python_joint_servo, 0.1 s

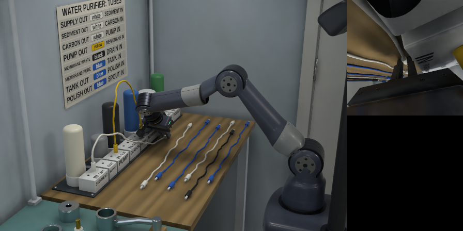R joints -3 52 53 -39 85 -73, 625 -113 817, -9 -63 -77, 99 -14 0, 14. Torso joints 300. Base. Camera -53 1498 1526, 35 -87 -34, -93 -37 0
arm.servo_j([-0.046, 0.900, 0.931, -0.679, 1.484, -1.266])
arm.gripper.move(0.014)
torso.move(0.300)
base.move(0.000, 0.000, 0.000)

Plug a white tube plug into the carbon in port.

arm.servo_j([-0.048, 0.888, 0.937, -0.682, 1.489, -1.270])
arm.gripper.move(0.000)
